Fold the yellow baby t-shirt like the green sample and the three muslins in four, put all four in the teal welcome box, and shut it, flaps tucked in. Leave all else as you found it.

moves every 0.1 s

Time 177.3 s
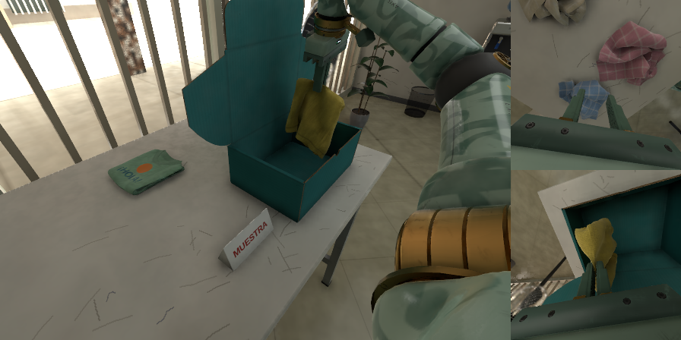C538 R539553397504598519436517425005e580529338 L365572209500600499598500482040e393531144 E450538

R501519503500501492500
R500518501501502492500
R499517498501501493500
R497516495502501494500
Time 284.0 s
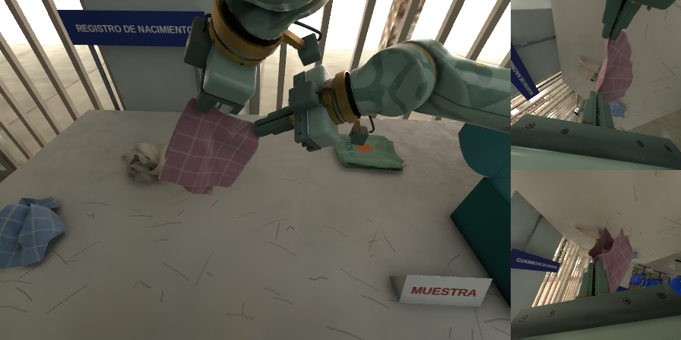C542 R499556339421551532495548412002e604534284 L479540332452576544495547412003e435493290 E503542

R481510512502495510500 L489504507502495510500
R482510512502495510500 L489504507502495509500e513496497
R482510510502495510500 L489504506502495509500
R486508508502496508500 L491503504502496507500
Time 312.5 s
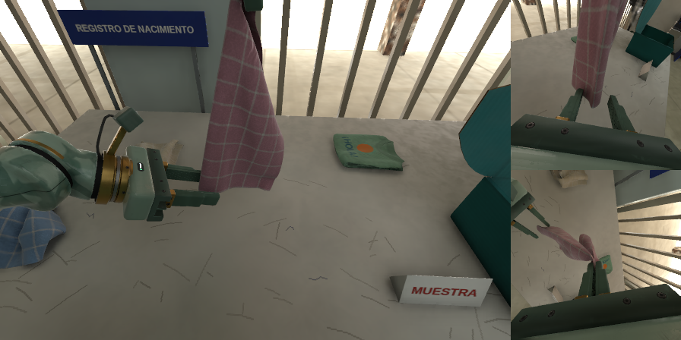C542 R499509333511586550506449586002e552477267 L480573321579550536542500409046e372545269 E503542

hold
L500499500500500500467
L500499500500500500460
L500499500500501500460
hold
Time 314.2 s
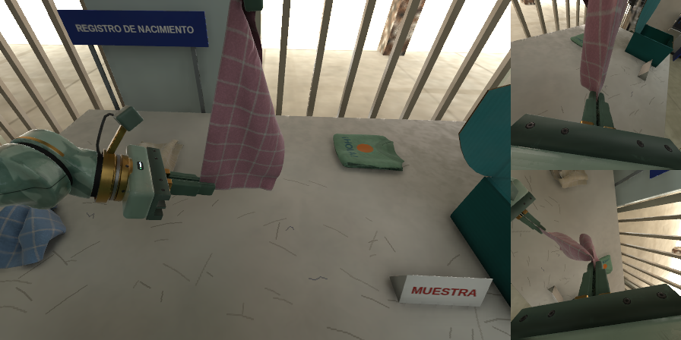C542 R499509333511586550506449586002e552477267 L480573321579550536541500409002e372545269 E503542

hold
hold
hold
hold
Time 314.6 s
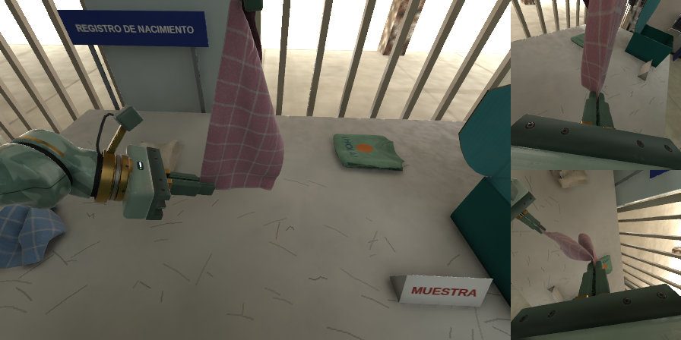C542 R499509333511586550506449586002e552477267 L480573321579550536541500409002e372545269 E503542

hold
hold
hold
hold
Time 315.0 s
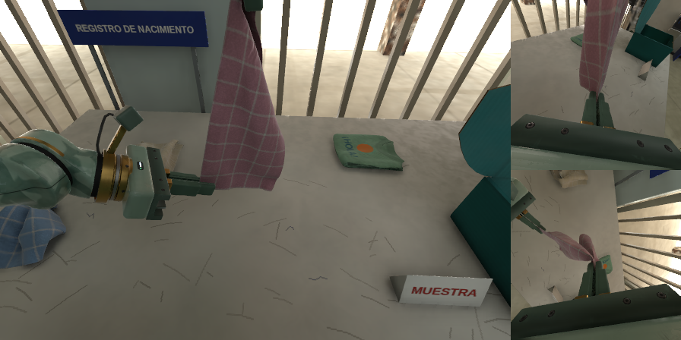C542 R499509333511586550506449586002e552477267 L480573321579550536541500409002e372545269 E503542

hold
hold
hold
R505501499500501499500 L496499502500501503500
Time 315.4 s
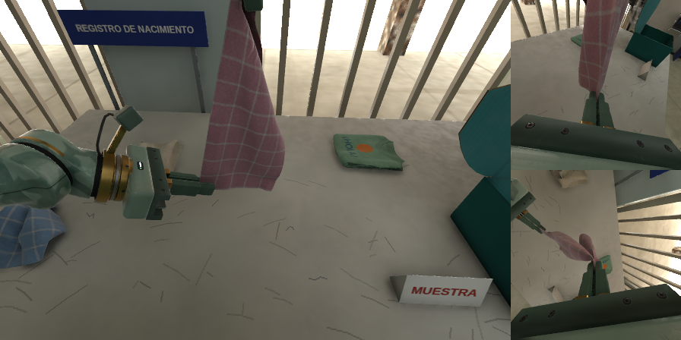C542 R500509333511586550506449586002e552477267 L479573321579550535541500409002e372545269 E503542

R510503499499501499500 L493497505500502506500
R515505499498501499500 L490495507499504509500
R518507500497501499500 L488494509499505511500
R519509500497501498500 L488493510499505512500
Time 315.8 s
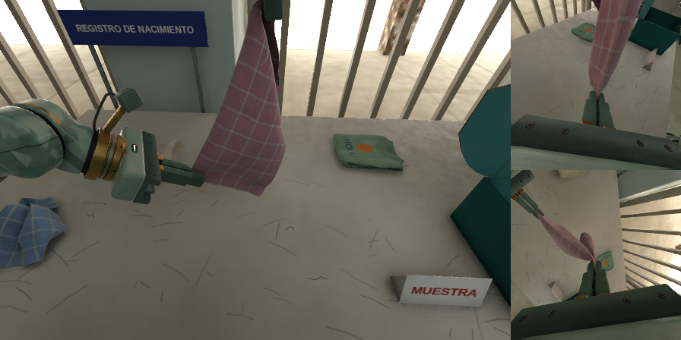C542 R506512333514587547506452588002e557477268 L475571325573561530535505406002e373542270 E503542

R519511500497501498500 L489493510499505512500
R518512501497501498500 L490493510499506512500
R518512501497501498500 L492493510499506512500
R518513502498500499500 L492493511500505512500
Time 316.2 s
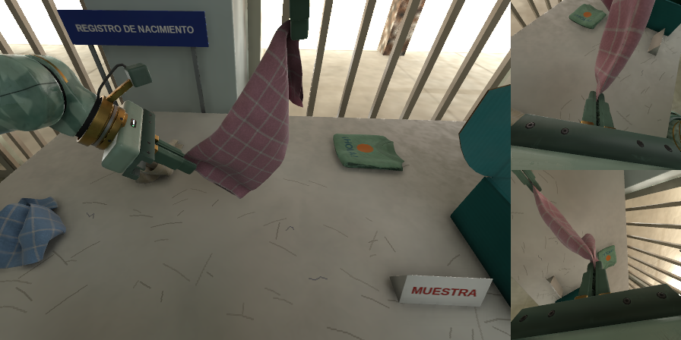C542 R514518334517589543506456589002e563478269 L470568329563574523525508404002e376537275 E503542

R517515502498500501500 L493492511501504512500
R517517503498500501500 L495492511502504512500
R518519504498499501500 L495492511502504513500
R518521505498499502500 L495492512502504513500
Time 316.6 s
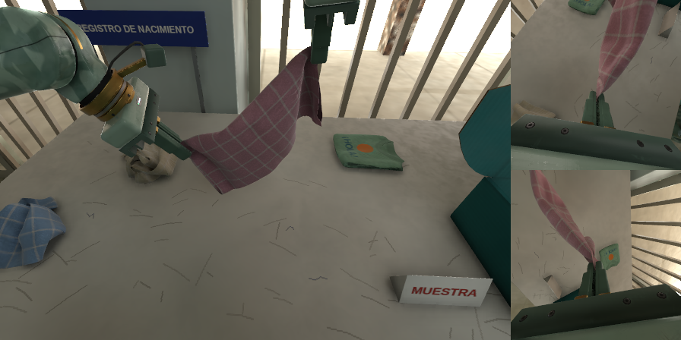C542 R522526335515590540506458591002e571481271 L468564335550584521517514403002e382532281 E503542

R517522506498499502500 L495492512502504512500
R515523506498500502500 L496493512503505512500
R514524506498500501500 L497494511503504512500
R512524506498499502500 L499496511502503512500
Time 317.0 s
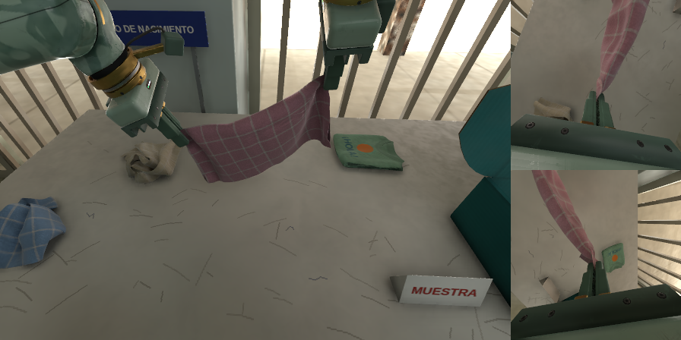C542 R529537338512592538506461592002e579486274 L466562340536591521507520402002e388526286 E503542

R511523506498499502500 L500498510503503512500
R510523506498499502500 L501499510503502512500e517486509
R508524506498499503500 L501499510504501511500
R508524506498499503500 L501499509504500511500
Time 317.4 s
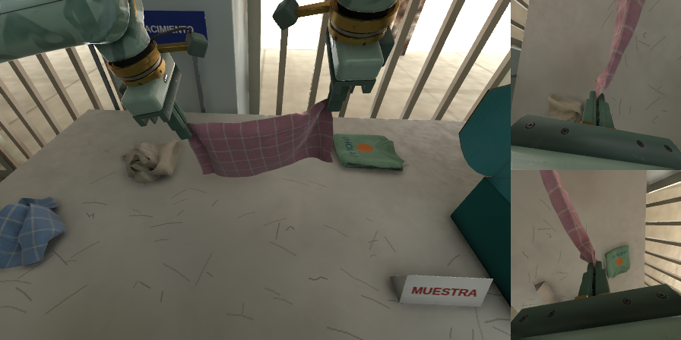C542 R533548341508593535507465593002e584492277 L467561344520595525501525403002e396520290 E503542

R507525507498499503500 L501500509504500511500
R506526507498499503500 L502499509504501511500
R505525506498499503500 L502500509504501510500
R504520505498499502500 L502499507503500508500
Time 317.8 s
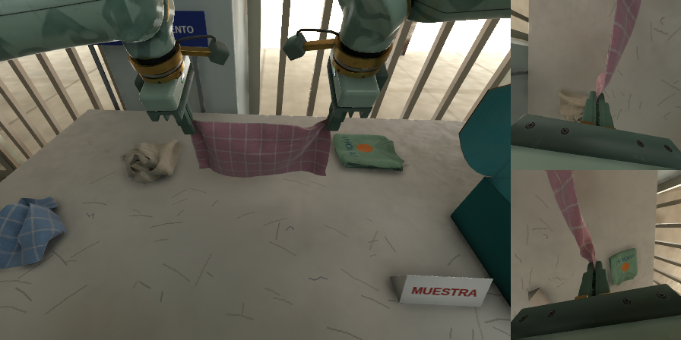C542 R535559344503595532506468595002e588499280 L467562349506595530496530405002e403517293 E503542

R502513503499499502500 L502499504502500506500
R501506501
L500499499501500501500
L500499499
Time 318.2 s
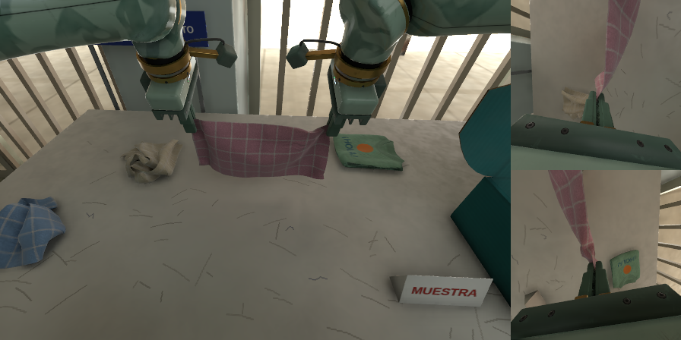C542 R536561345502595531506469595002e589502282 L468561349502595531495531405002e406516294 E503542

hold
hold
hold
hold
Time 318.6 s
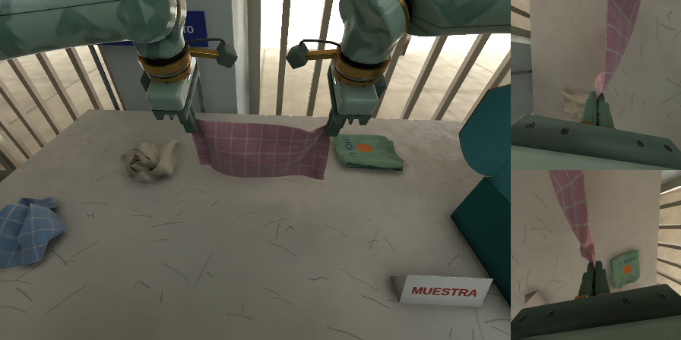C542 R536561345502595531506469595002e589502282 L468561349502595531495531405002e406516294 E503542

hold
hold
hold
R500505500502500500500 L499505499502501500500
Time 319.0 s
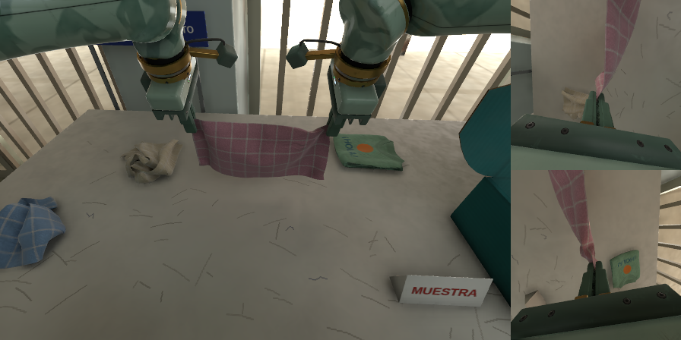C542 R536562345502595532506468595002e589502282 L468562349502595532494532405002e406516294 E503542

R501511499504500499500 L498512499504501500500
R501516498505500499500 L498516498505500499500
R500517495505500500500 L498517495505500499500
R500516488504500500500 L499516487504501499500
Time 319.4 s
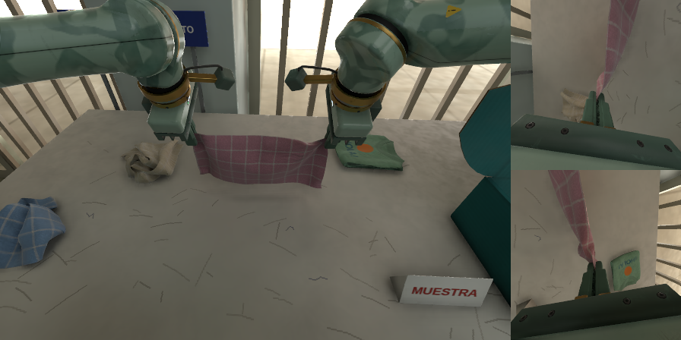C542 R536568344503593538506462592002e591504282 L467568348502593537494537407002e402520294 E503542

R500514481 L499514481
R499513478501500500500 L498514478501500500500
R499514479501500500500 L498515479
R499515480501500500500 L499514480
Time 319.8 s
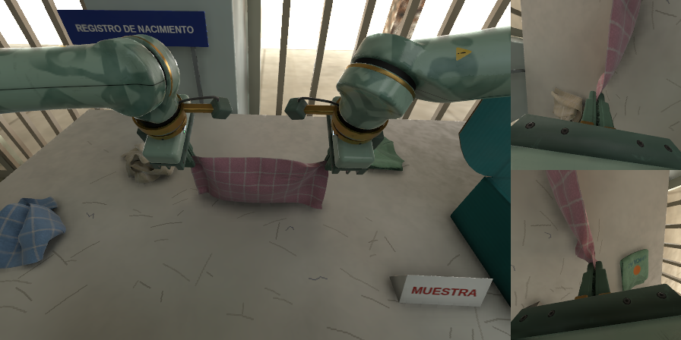C542 R535575335503591540506459591002e595505281 L466576339503592540494540409002e398522292 E503542

R499514480 L499513480500500500500
R499513480 L499513480
R499513480e502500499 L498514480
R499514481 L498514481
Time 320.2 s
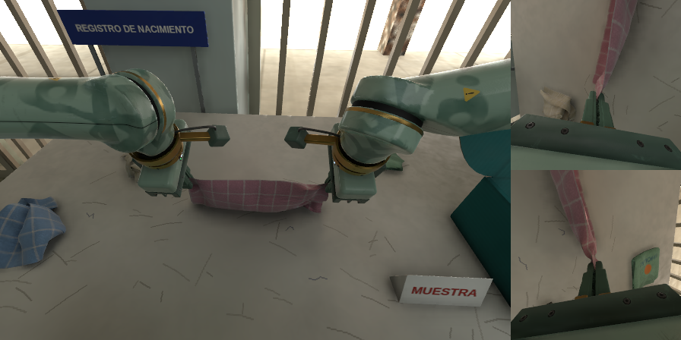C542 R535582326503591541506459591002e596507280 L466582331503591540494540409002e395524291 E503542

R499513481 L499513481
R499513481 L499513481
R499514481499500500500 L499514480
R499514481498500500500 L498514480499500500500
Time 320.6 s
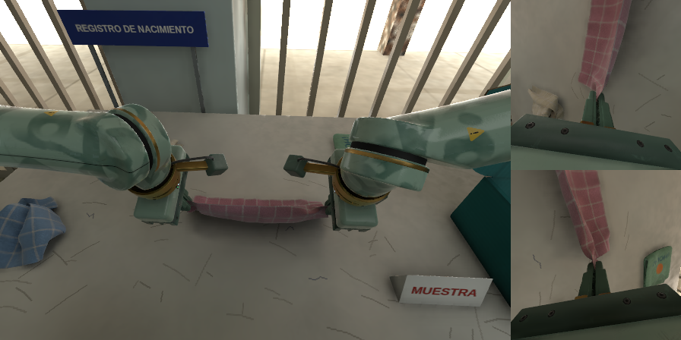C542 R534588318503592540506460592002e597508281 L465588322503592540494540409002e393527290 E503542

R499514481497500500500 L498514481497500500500
R499514481497500500500 L499514481496500501500
R499514481497500501500 L499514481497500501500
R499514481497500501500 L499514481497500500500
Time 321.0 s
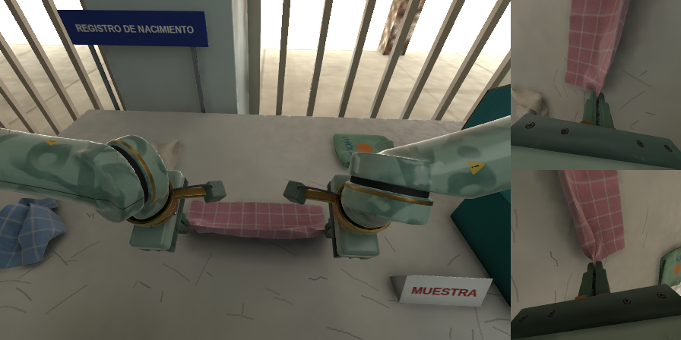C542 R534594310502593536506464593002e597511282 L465594314502593536494536407002e393529290 E503542

R499514481497500500500 L499514481497500500500
R499515481496500500500 L499514481496500500500
R499515482496500500500 L499514482495500500500
R499511486496500500500 L499511486496500500500
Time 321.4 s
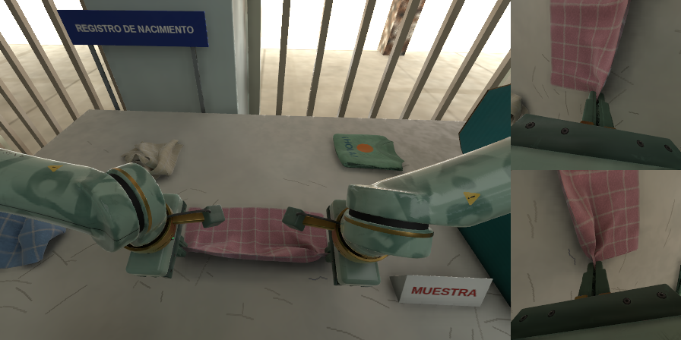C542 R533601302502595531506469595002e596515284 L464601307502595530494530405002e393532291 E503542

R499507491497500500500 L499507490
R500504495 L500504495499500500500
R500501498
hold
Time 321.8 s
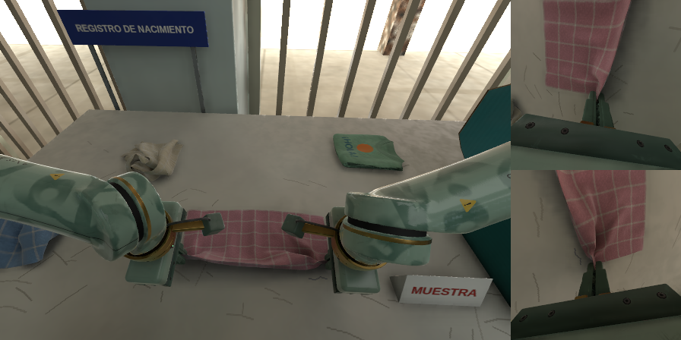C542 R533602301502596529506471596002e596516285 L464602305502596529494529404002e393533291 E503542

hold
hold
R500499499499500501510 L500499499499500501510
R500499499497500501521 L500498499497500501521
R501497500495500500500 L500496500495499500500
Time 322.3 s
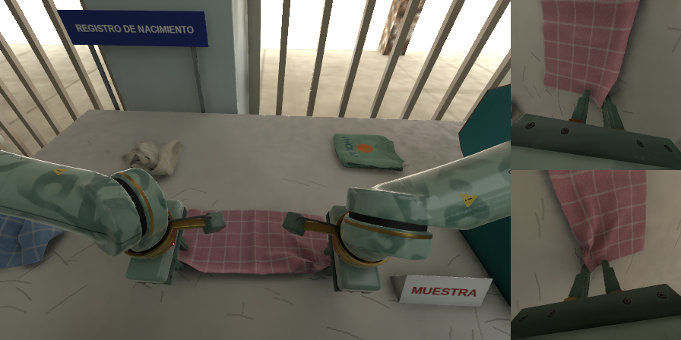C542 R533602301502597526507474596023e596517285 L464602305501597526494526404023e393533291 E503542

R500493500494502501504 L499493501494498500504
R500485501493504501500 L500486502493496500500
R501479501492505501504 L501479502492495500504
R500479502492506501500e502489494 L501478501492494499500e501490498
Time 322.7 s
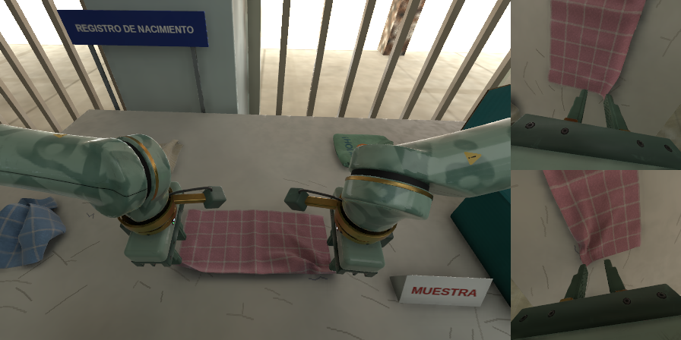C542 R533595301501599515513485598031e598514283 L464595306501599515500515401031e393528291 E503542

R499482503493508501504e500491496 L501481501493492499504e501484498
R499485506494511500500e497494499 L501486500494489498500
R499488509495514499504 L504489499496486498504
R497490513495515499500 L507490499497485497500
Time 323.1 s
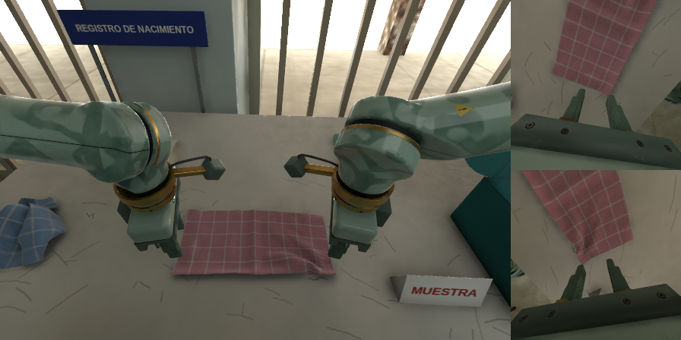C542 R533589305503600506530494595039e597511282 L466589306502600507518507402039e394522290 E503542

R496492515496515499504 L508492497497485497504
R495494519496515499500 L510493497497485497500
R495495520496515498500 L512495497497485497500
R496497517497512499500 L510497497498488498500
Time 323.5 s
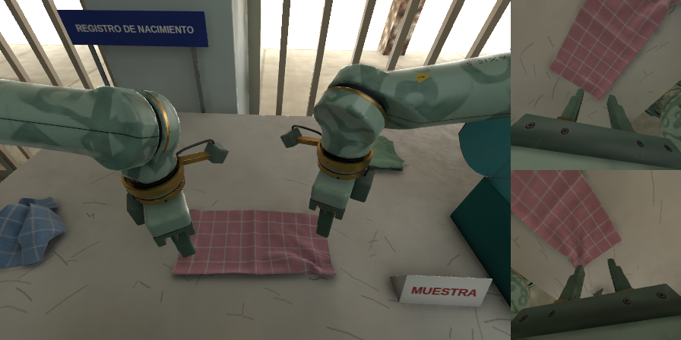C542 R531587312505600499549499587043e591511285 L470587305505600504538502408043e397519291 E503542

R497498512498508499500 L507499497499493499500
R498499506 L504499498499496499500
R499500501500501500500
hold
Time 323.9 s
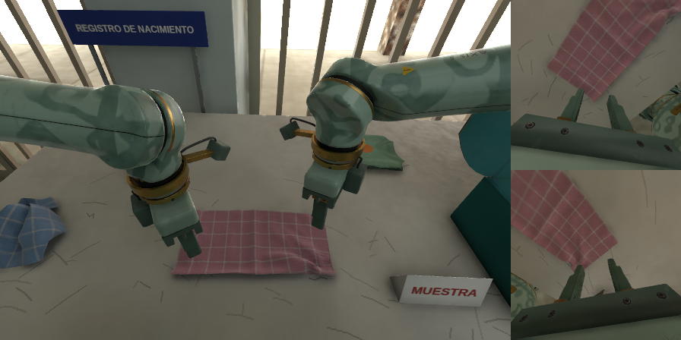C542 R530586315506600496555500583043e589512287 L472586304506600503545500411043e399518291 E503542

hold
R496500501501503500503 L503501499501497499503
R492502503501507500504 L507502498502493499504
R488503505500511500500 L510503498503489499500
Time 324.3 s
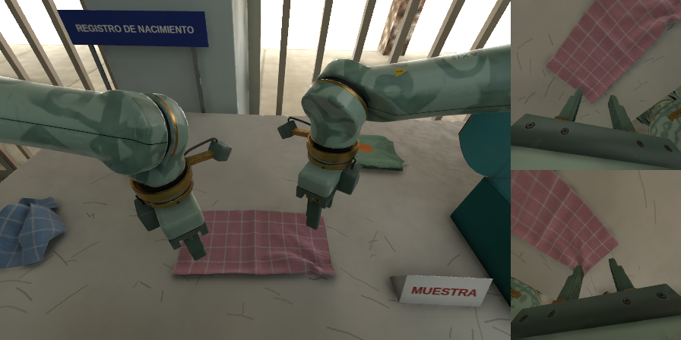C542 R528587316505600496561500579047e588512288 L474587304507600505551501414047e400518292 E503542

R486503505500514500500 L512503498503486498500
R485504505501514501500 L513504498504484497500
R484504506501514501504 L513504498504484497504
R484504506501515500500 L514503498504485498500
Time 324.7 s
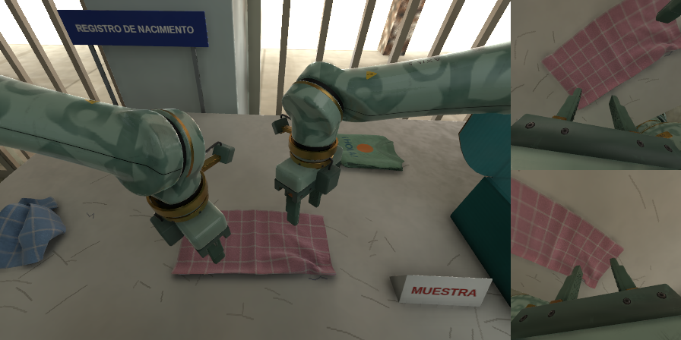C542 R521589319504600496577500564051e582515291 L480589303508599512570503429051e405516294 E503542

R484504505501515500500 L513503499504485498500
R484504505501514501500 L513504499504485497500
R484503506501514501503 L513504498504485497503
R484504506501515501500 L513504498504484497500
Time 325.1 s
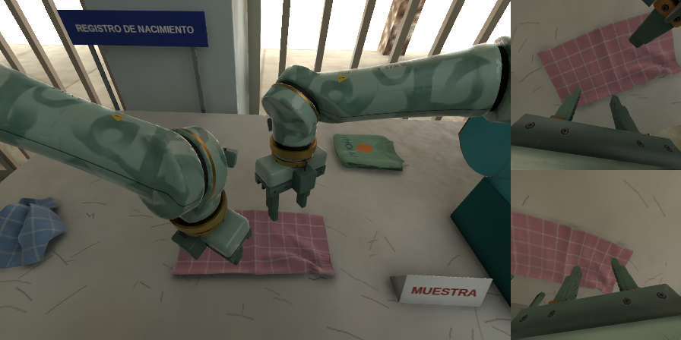C542 R514591322503600496589500545054e576518293 L486591303508598520585504447054e412513296 E503542

R485504506501515500500 L513504498504484498500
R485504506501514500500 L514504498503485498500
R484504506501514501503 L514503498503485497503
R484504506501515501500 L513503499504485497500
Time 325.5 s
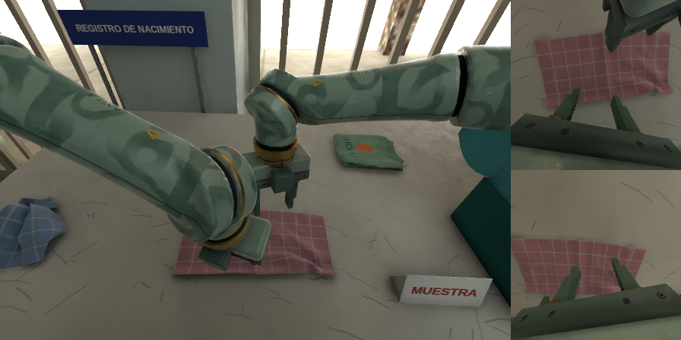C542 R507593325501600496597500524057e569520295 L492593302506596527595503469057e422510298 E503542

R484503505501515500500 L513504499504485498500
R484504505501514500500 L513504498504484498500
R485504505501514501503 L512504498504485498503
R488502504501511501500 L510503499503488498500
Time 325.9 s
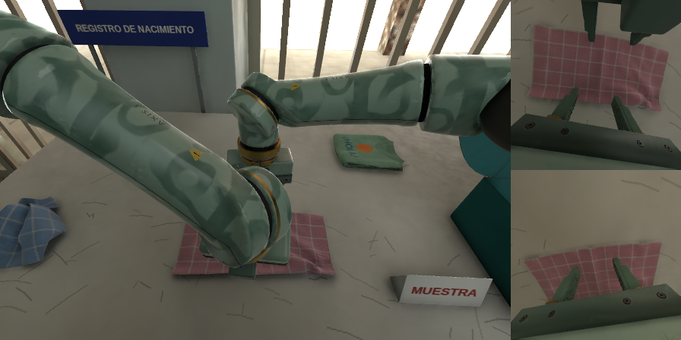C542 R501595328500600497600500502060e563523296 L497595302502594533600501492060e434508298 E503542

R492501503500507500500 L507501499502492498500
R496501501500504500500 L504500499
hold
L500500499500500500500
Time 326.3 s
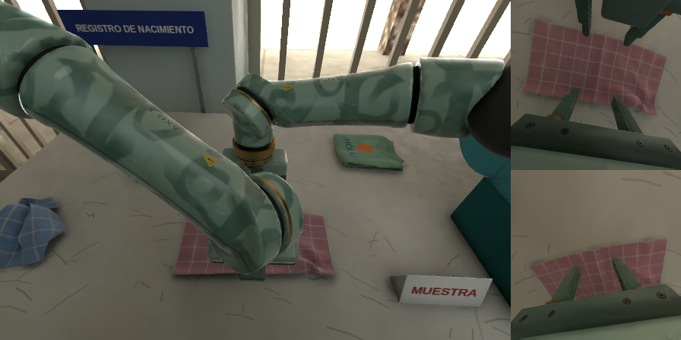C542 R499595328500600497600500497060e561524297 L499595302501594534600500497060e438507298 E503542

hold
hold
R500503500 L500502500
R500506500 L501505500
R500510499 L501509500
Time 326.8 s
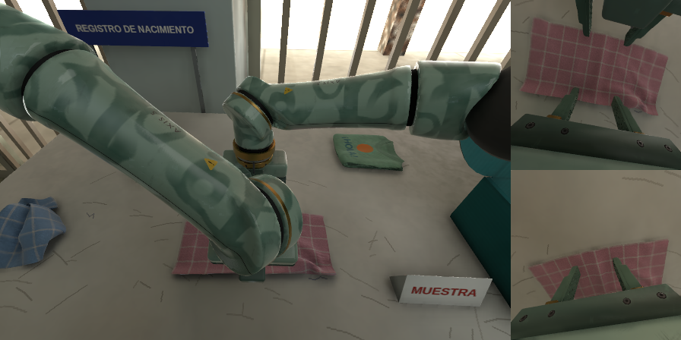C542 R499597328500600497600500497060e561525297 L499597302501594534600500497060e438508299 E503542

R500512499 L501511500
R500513499 L502512500
R500513499 L502512500
R500510499500499500500 L501509499500499500500
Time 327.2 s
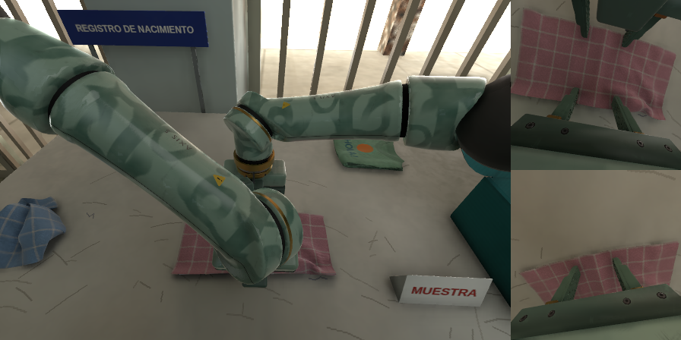C542 R499603328500600497600500497060e560528298 L499602302501594534600500497060e440512300 E503542

R500507499 L500505499
L500502500
L500501500
hold
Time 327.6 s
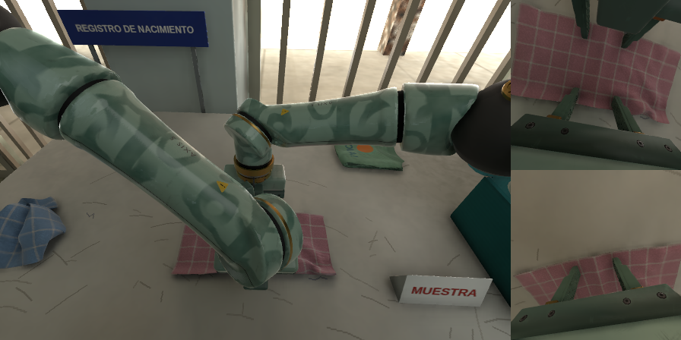C542 R499605328500600497600500498060e560530298 L500604302501594534600500498060e441513301 E503542

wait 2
R500501500 L500501500
R500503500 L500502500
R500504499 L500502500
R501505499 L500503500
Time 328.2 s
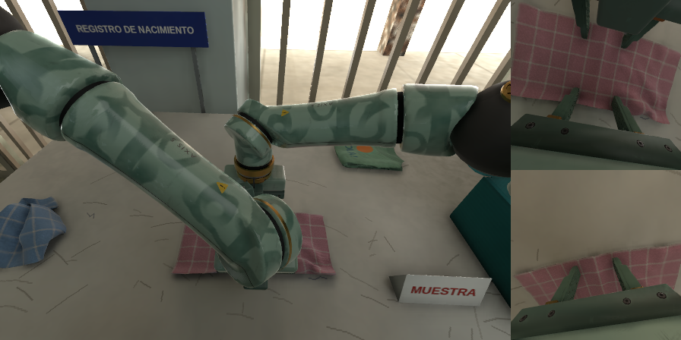C542 R499605328500600497600500498060e560530298 L500604303501594534600500498060e441513301 E503542

hold
R500504500
hold
R500504499499500500490 L500503500500500501490
R500504499500500500490 L500503500500500501490
R501504500500500500497
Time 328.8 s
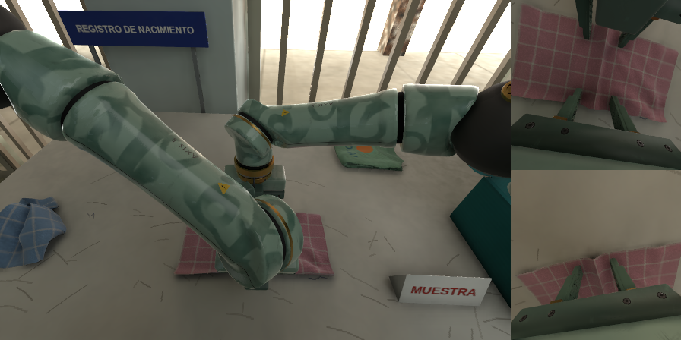C542 R499605328500600497600500498051e560530298 L500604303501594535600500498050e441513301 E503542

R501504500499500500503 L499504500499500500504
R500504500499500500496 L499503500499500500497
hold
L499504501500500501500
